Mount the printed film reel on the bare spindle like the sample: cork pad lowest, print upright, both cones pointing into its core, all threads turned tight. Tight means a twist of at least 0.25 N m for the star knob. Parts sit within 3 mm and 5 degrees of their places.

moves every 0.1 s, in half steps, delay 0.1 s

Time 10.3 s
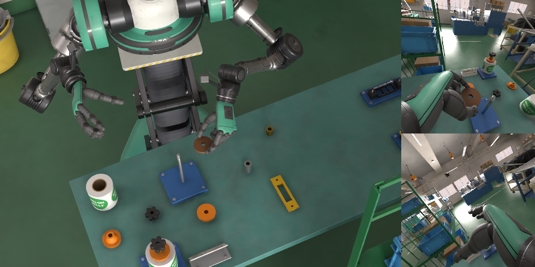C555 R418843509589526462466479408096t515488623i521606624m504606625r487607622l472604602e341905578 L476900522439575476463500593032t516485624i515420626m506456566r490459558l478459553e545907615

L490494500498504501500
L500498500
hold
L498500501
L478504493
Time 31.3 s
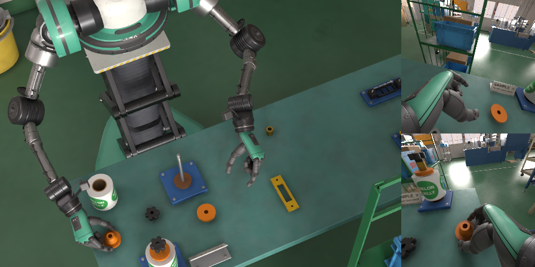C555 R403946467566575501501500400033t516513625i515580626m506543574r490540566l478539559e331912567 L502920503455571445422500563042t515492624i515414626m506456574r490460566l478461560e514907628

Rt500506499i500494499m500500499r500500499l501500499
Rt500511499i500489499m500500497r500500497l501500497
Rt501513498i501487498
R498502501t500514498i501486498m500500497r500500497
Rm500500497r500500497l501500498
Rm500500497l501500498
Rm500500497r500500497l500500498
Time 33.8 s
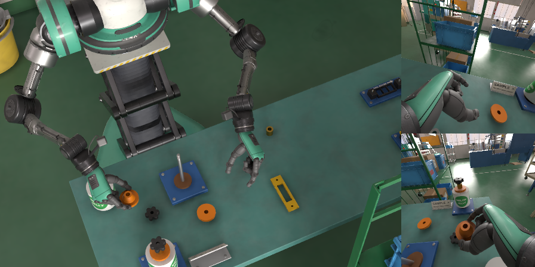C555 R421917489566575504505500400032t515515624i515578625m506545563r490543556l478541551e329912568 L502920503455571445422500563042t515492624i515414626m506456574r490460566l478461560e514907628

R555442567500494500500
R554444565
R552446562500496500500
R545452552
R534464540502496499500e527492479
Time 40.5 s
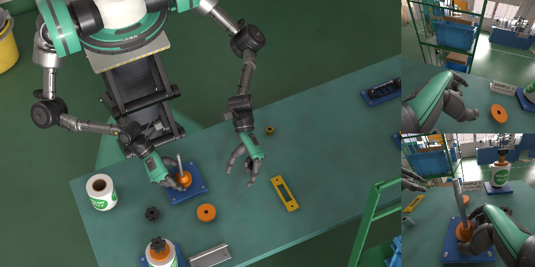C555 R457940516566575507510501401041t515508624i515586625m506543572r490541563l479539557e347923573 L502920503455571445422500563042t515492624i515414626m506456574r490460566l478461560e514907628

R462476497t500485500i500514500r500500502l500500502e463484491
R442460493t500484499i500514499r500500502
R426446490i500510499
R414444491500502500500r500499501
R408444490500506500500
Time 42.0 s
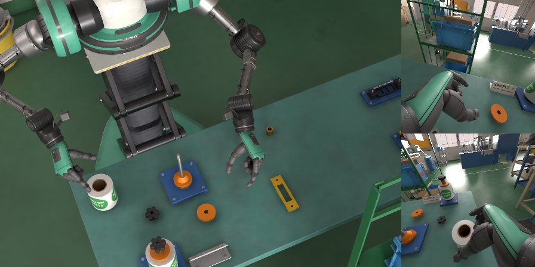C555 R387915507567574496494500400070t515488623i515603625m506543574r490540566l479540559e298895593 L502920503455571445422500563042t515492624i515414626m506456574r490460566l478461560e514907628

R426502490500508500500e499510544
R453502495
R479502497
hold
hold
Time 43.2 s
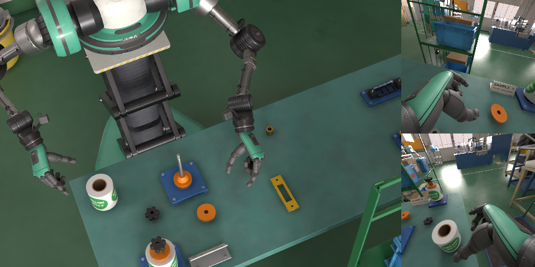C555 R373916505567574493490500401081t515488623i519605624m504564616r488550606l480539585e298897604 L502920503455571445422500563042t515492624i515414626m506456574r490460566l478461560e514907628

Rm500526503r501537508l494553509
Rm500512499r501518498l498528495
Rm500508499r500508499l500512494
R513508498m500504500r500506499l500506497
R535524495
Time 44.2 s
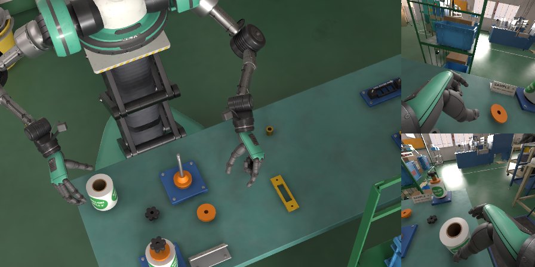C555 R386925503567574494490501401096t515488623i521605624m504605625r488606622l472604603e300898596 L502920503456571445422500563042t515492624i515414626m506456574r490460566l478461560e514907628

R535518498
R535518498
R531516496
R522512497e511510488
hold
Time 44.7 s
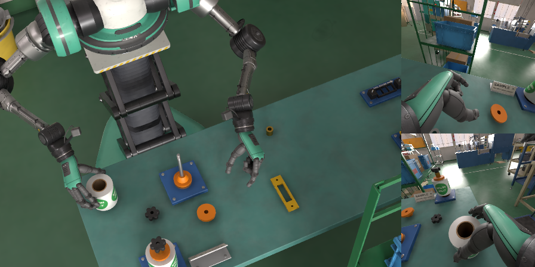C555 R395929502567574493490501401096t515488623i521605624m504605625r488606622l472604603e304903591 L502920503456571445422500563042t515492624i515414626m506456574r490460566l478461560e514907628

R501500502t500501500
hold
hold
hold
hold
R500502500t500508501i500493501m500497500r500498500l500498501
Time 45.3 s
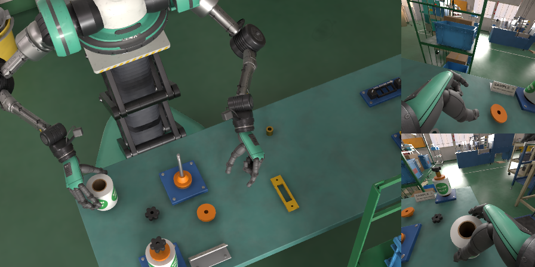C555 R395930502567574493490500401096t515489623i521605624m504605625r488606622l472604603e304903590 L502920503455571445422500563042t515492624i515414626m506456574r490460566l478461560e514907628

R500504500t500510501i500490501m500495500r500496500l500496502
Rt500509501m500495500l500497502
R499502498t500501500i500493500m500495500r500496499l500499500
R499504498t500498500i500494500m500495500r500496499
Ri500493500m500495500r500496500l500499500
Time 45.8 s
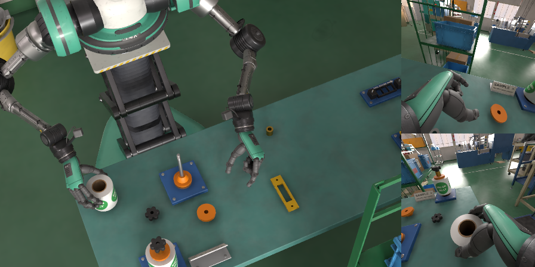C555 R395931502567574493490500401085t516496624i521594625m504599625r488601622l472600604e305903590 L502920503455571445422500563042t515492624i515414626m506456574r490460566l478461560e514907628

Ri500493500m500495500r500495500
Ri500499500m500495500r500494500l501495503
Rm500495500l501491505
Rm500495500r500495500l501486504
Rt500504501i500497501m500499500r499493500l500501500
Rt500513502i500492501m500498500r499492500l500501500
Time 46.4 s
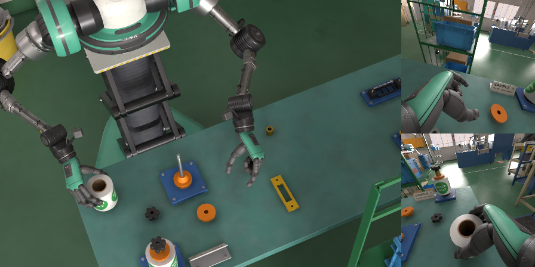C555 R395931502567574493490500401082t515494624i521591625m504592625r488593621l473591608e305903590 L502920503455571445422500563042t515492624i515414626m506456574r490460566l478461560e514907628

Rt500521502i500488500m500496500l500498500
Rt500526501i500486500m500493500r500497500
Rr501496500
R502500499t500523501i500486500
hold
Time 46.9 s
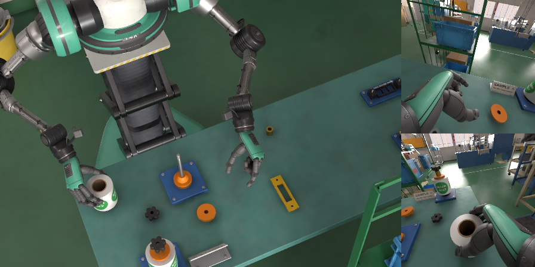C555 R395931502567574493490500401077t515498624i521590625m504592625r487588621l473587609e305903590 L502920503455571445422500563042t515492624i515414626m506456574r490460566l478461560e514907628

R500498500
R500490500
R500478500
R503458501
R508442502
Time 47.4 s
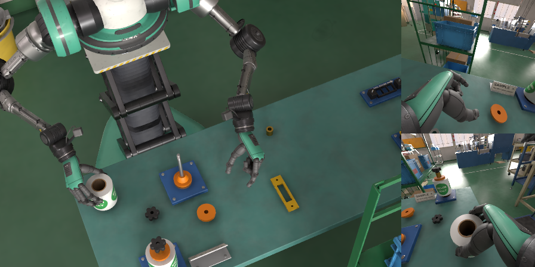C555 R395928502567574493489501401077t515498624i521590625m504592625r488589621l473587609e305903590 L502920503455571445422500563042t515492624i515414626m506456574r490460566l478461560e514907628

R529430507500496500500t502522501
R552426513500492500500
R567428517500490500500
R576430519500490500500
R577430518500490500500
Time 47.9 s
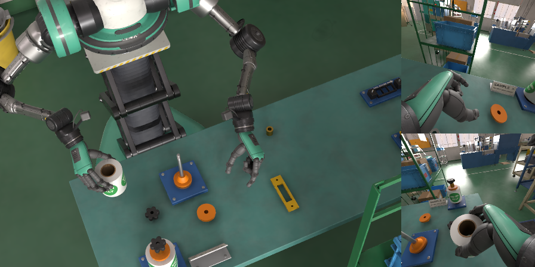C555 R408910505567574497495501400077t515498624i521590625m504592625r488589621l473587609e308901580 L502920503456571445422500563042t515492624i515414626m506456574r490460566l478461560e514907628

R577428518499490498500
R576428519499490498500
R576428519500488500500
R574430517500488500500
R569434516499490498500
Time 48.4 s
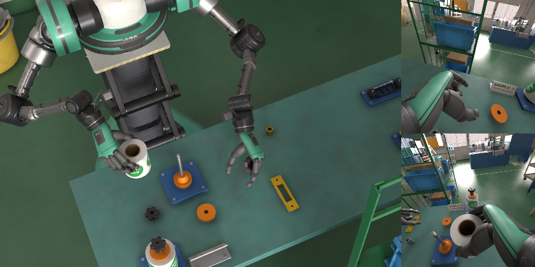C555 R429892510567574504505501400077t515498624i521590625m504592625r488589621l473587609e325903562 L502920503456571445422500563042t515492624i515414626m506456574r490460566l478461560e514907628

R555448513499494498500
R538462510499496498500
R519478506
R504490502500498500500
R498496501
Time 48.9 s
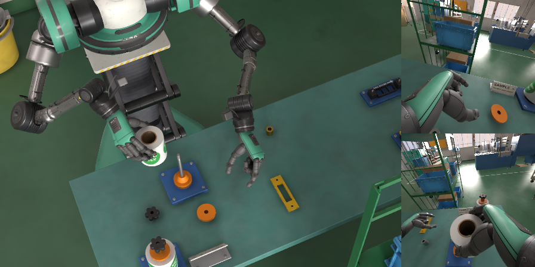C555 R440882513567574507510500401077t515498624i521590625m504592626r488589621l473587609e340901552 L502920503455571445422500563042t515492624i515414626m506456574r490460566l478461560e514907628

hold
R504498502
R532502505
R562506509
R569508509
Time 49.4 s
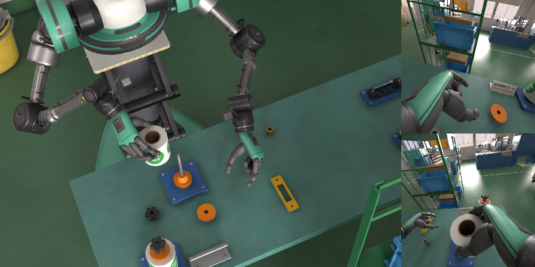C555 R445883514567574508511500401077t515498624i521590625m504592626r488589621l473587609e343901551 L502920503456571445422500563042t515492624i515414626m506456574r490460566l478461560e514907628

R562508509
R549510508
R535510505
R517506503
R504500502
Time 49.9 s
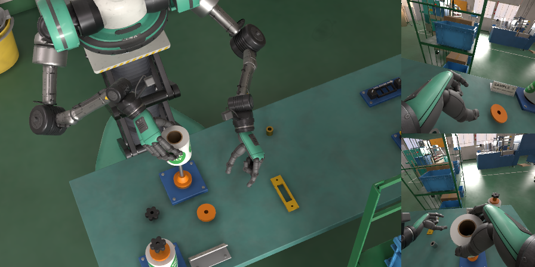C555 R459886515566574507511501401077t515498624i521590625m504592626r488589621l473587609e355902549 L502920503455571445422500563042t515492624i515414626m506456574r490460566l478461560e514907628

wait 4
R498496501
hold
hold
R499512503e489502502
R501530502
R500548500
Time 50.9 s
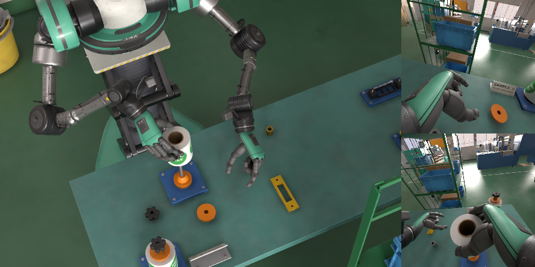C555 R459888515567574507511500401077t515498624i521590625m504592626r488589621l473587609e355902550 L502920503455571445422500563042t515492624i515414626m506456574r490460566l478461560e514907628

R498560501t502521501i499485499
R498564501
R499564503
R499564503
R498564501e480518521
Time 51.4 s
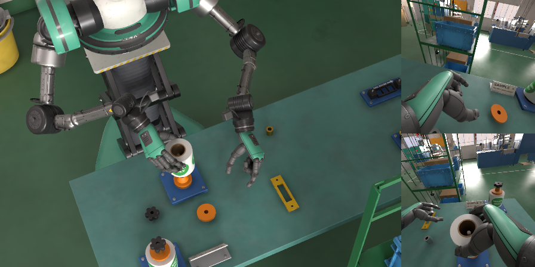C555 R459905515567574507511500401077t516498624i520590625m504592626r487588621l473587609e350908555 L502920503455571445422500563042t515492624i515414626m506456574r490460566l478461560e514907628

R498556501e482514517
R498546501e487512516
R499534503e492510513
R499524503e493508507
R498514501
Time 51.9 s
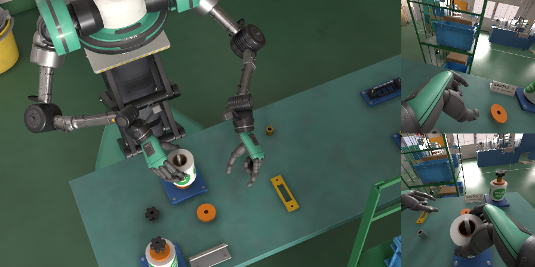C555 R459919516567574507510500401077t516498624i520590625m504592626r487588621l473587609e347912560 L502920503455571445422500563042t515492624i515414626m506456574r490460566l478461560e514907628

hold
Rt500521501i499486500
hold
hold
R498500501
R498504501
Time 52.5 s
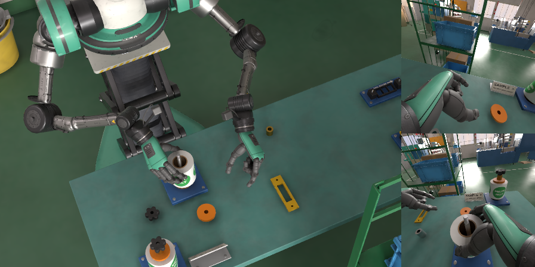C555 R459920515567574507510500401077t516498624i520590625m504592626r487588621l473587609e346913560 L502920503455571445422500563042t515492624i515414626m506456574r490460566l478461560e514907628

R500506500
R501506502
R499506503
R499506503
R498508501
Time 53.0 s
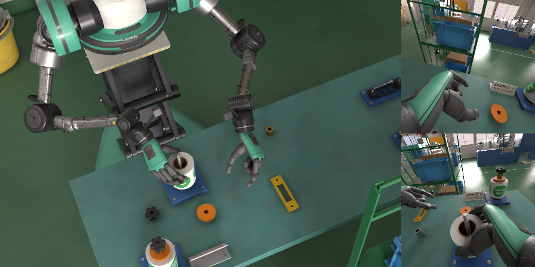C555 R459922515567574507510500401077t515498624i520590625m504592626r487588621l473587609e346914561 L502920503455571445422500563042t515492624i515414626m506456574r490460566l478461560e514907628

R498510501
R500496500t499521501i500485500
hold
hold
hold
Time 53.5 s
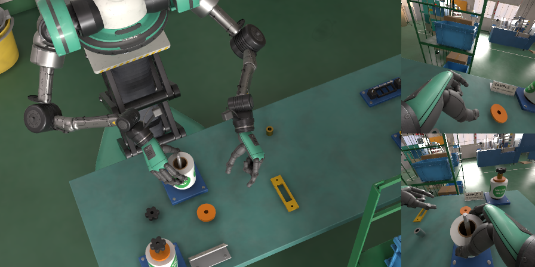C555 R459922515566574507510500401077t515498624i520590625m504592626r487588621l473587609e346914561 L502920503455571445422500563042t515492624i515414626m506456574r490460566l478461560e514907628

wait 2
R501498502t500510501i500493500m500496500r500498500
Rt501500500i500500501m500499500r500499500
Rt500499500i500501500m500501500r500501500l500501500
R498496501t500499500i500502500m500502500r500502500l500502500
R488492501t500499501i500502500m500502500r500503500l501501500
R477486499t501498501i500503500m500503500r500503500l500502500
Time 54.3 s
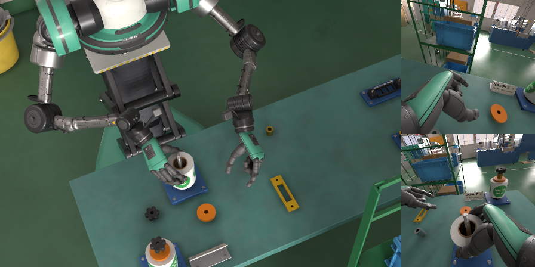C555 R459922515567574507510500401082t514496624i520592625m504593626r487590621l473588609e346914561 L502920503455571445422500563042t515492624i515414626m506456574r490460566l478461560e514907628

R463482496t501493499i500511500m500509500r500512500l500510497
R452474494t501493499i500509500m500511500l499516494
R438464494i500507499
R431458494t500498499i500503499r500506500
R438464494
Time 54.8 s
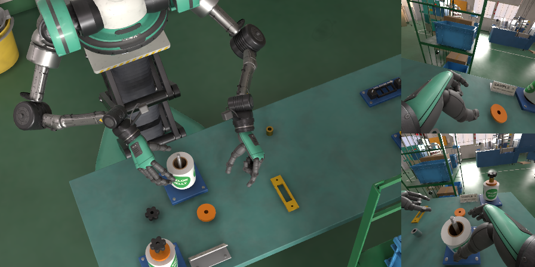C555 R448916514567574507510500401096t515488623i521603625m504605626r487602621l472601604e336910562 L502920503455571445422500563042t515492624i515414626m506456574r490460566l478461560e514907628

R455474494
R479486497
R494494499e491490497
hold
hold
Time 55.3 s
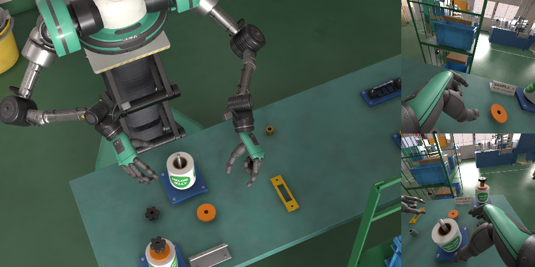C555 R438910513567574507510500401096t515488623i521605625m504605626r487606622l472603603e327905562 L502920503455571445422500563042t515492624i515414626m506456574r490460566l478461560e514907628

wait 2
Rm500499500
Ri499501500m500482499r500492501l500499500
Ri497501499m501455485r501462496l501480506
Ri495501499m502443461r502437470l505450497
Rt500499500m502458453r503445450l507439470
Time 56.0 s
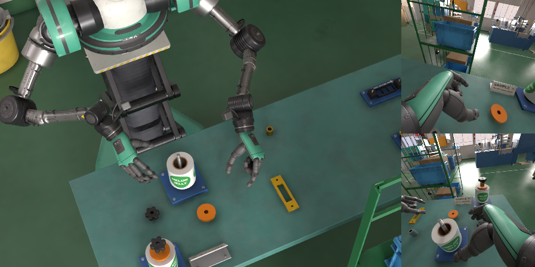C555 R438910513567574507510500401092t515488623i520605624m504586624r487594623l473598606e327905562 L502920503455571445422500563042t515492624i515414626m506456574r490460566l478461560e514907628

Rm502482464r502472453l505458452
Rr501495472l502485462
Rm500499494l500500481
Rr500500495
Rm500500499l500501497
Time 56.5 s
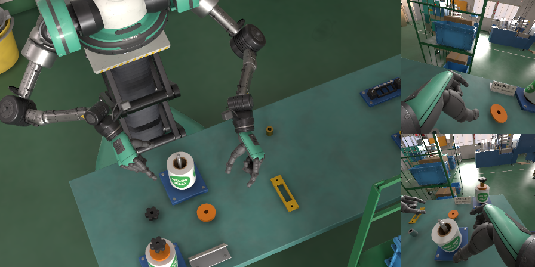C555 R438910513567574507510500401072t515487623i516606623m506544575r490540568l479538563e327905562 L502920503455571445422500563042t515492624i515414626m506456574r490460566l478461560e514907628

hold
hold
R492504484497496509500 L476514490500504500500
R482510466495492521500 L452530479500508500500
R476512454494488526500 L440538473500512500500
R473516450493486529500 L440538473500512500500
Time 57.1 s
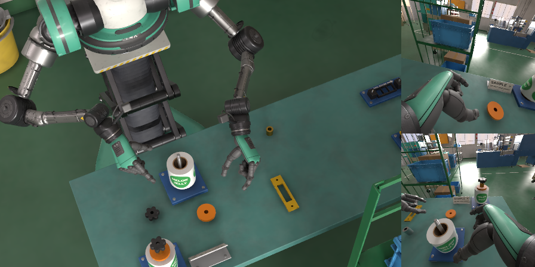C555 R436911510561579507513499401072t515487623i516606623m506544574r490540566l478539560e327903560 L497923501454570446424500565042t515492624i515414626m506456574r490460566l478461560e512909626

R473514450491486530500 L451530478500508500500
R473514450490488531500 L465520485500506500500
R476514451490488531500 L481510494
R476516451491488530500
R475516452491488530500
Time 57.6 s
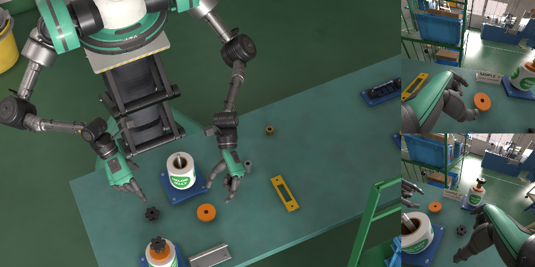C555 R428916496535593507526497404072t515487623i516606623m506544574r490540566l478539560e331897554 L486930496450571450429500571042t515492624i515414626m506456574r490460566l478461560e506911621

R475516452491486530500
R476514454491488530500
R478514457492490527500
R482512466493490522500
R487508477496494515500
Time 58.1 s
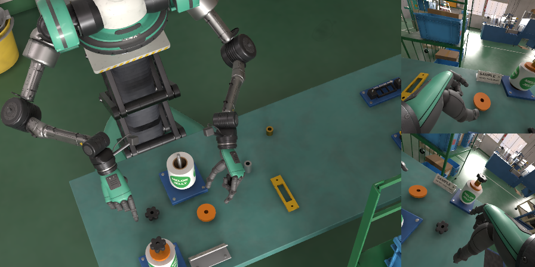C555 R420921483508600502538499407072t515487623i516606623m506544574r490540566l478539560e336893549 L485930496450571450429500571042t515492624i515414626m506456574r490460566l478461560e506911621

R494502487497498507500
hold
R500498500498500501500
hold
hold
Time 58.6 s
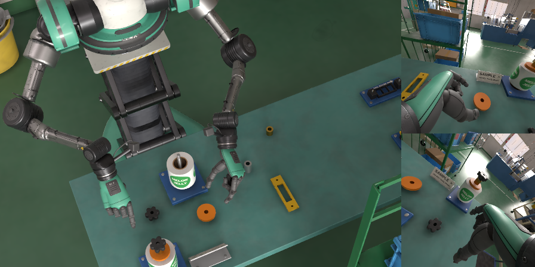C555 R418922479500600500541500409072t515487623i516606623m506544574r490540566l478539560e338892548 L486930496450571450429500571042t515492624i515414626m506456574r490460566l478461560e506911621

hold
L483518482
L466534465
L465538463
L471536471
